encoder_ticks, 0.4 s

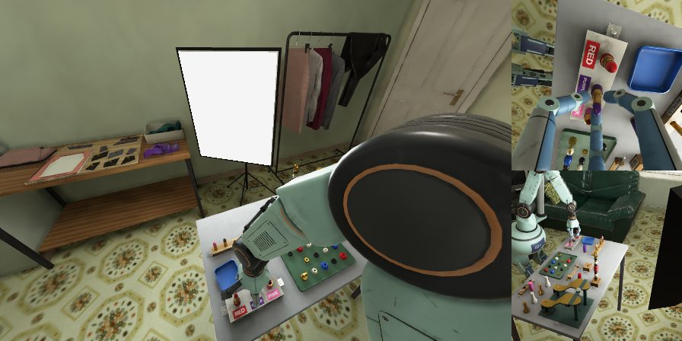R joints -27 12 134 -11 25 39, 279 154 74, 0 0 -100, 100 -5 0, 24, tips 0 -21 146, 18 10 146, -17 9 146. Torso joints 194. Base. Camera 62 192 709, 79 -16 -59, -20 -98 0
1743,2186,3568,1921,2336,2496,24,0,-21,146,18,10,146,-17,9,146,194,0,0,2048

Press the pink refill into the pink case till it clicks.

1743,2182,3568,1923,2340,2495,32,0,-24,147,20,12,146,-20,12,146,194,0,0,2048
